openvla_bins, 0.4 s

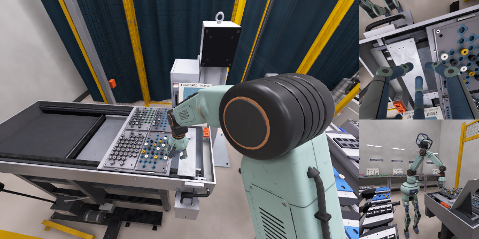R -6 178 674, -1 75 67, -64 -52 57, 29, tips 0 -22 146, 20 11 147, -20 11 146. Base. Camera 626, 0 -75 -66

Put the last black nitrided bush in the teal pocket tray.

201 128 113 128 142 139 53 128 128 128 128 128 128 128 128 128 128 128 128
